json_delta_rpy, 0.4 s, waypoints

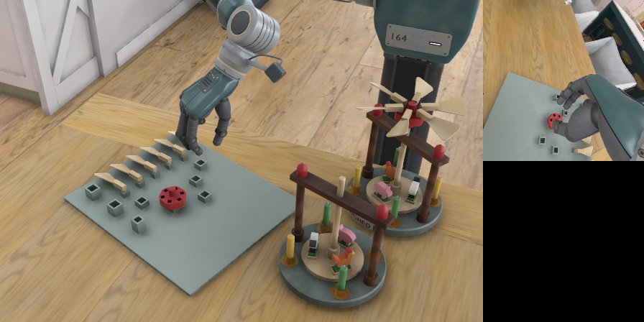R 524 -276 205, -1 -2 -100, 81 -58 1, 27, tips 15 26 124, 24 68 125, 6 67 125, -10 40 66, -22 39 60. Base. Camera 1322 143 869, -72 -32 -62, -40 92 0

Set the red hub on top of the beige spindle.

{"arm": {"position": {"x": -8.9, "y": -79.3, "z": -59.4}, "rotation": {"roll": 0.7, "pitch": -0.6, "yaw": -6.0}, "thumb": {"thumb_x": 0.1, "thumb_y": -0.2, "thumb_z": 0.0}, "index": {"index_x": 0.0, "index_y": 0.1, "index_z": 0.0}, "middle": {"middle_x": -0.1, "middle_y": -0.8, "middle_z": 0.0}, "ring": {"ring_x": -0.1, "ring_y": -0.3, "ring_z": -0.3}, "little": {"little_x": 0.3, "little_y": -0.1, "little_z": 0.0}}, "base": {"forward": -0.1, "left": -0.1, "turn_left": 0.0}}
